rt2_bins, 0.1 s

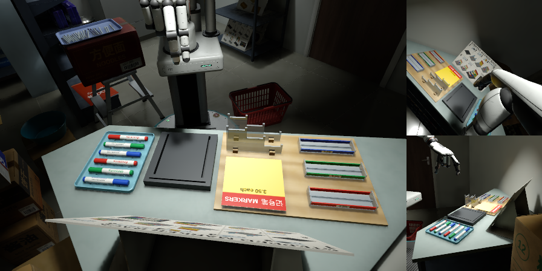R 537 19 308, 0 0 -100, 100 0 0, 136, tips 21 -16 175, 34 148 177, 9 149 178, -14 56 94, -30 56 86. Base. Camera 1212 47 593, -73 1 -69, 8 99 -7

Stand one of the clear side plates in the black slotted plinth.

0 128 129 128 128 128 128 0 128 128 128 128 128 128 128 128 128 128 128 128 128 128 128 137 144 127
